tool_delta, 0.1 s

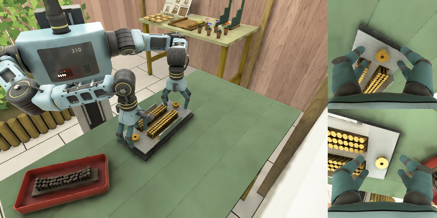R -125 512 470, 0 100 0, -44 0 -90, 75, tips 18 -46 131, 19 45 132, -19 45 132, -19 -42 132. L 39 522 665, 0 100 0, 98 0 -20, 75, tips 19 46 131, 19 -45 131, -19 -42 132, -19 44 132. Base. Camera 582, -2 64 77, 100 3 0

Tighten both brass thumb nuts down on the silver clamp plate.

R494503463500509490508t500496499i500504500m500504500r500492499 L500500481499500470507t500503500i500496500m500493499r500504500 B500500500
